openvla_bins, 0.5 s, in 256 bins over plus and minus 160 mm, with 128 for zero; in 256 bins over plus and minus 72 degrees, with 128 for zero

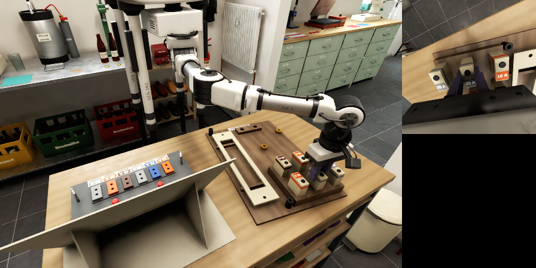R 355 125 652, 2 80 60, -95 20 -23, 25. Base. Camera 579, -1 -80 -60

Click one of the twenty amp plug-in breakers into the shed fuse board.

115 86 97 128 127 127 1 128 128 128
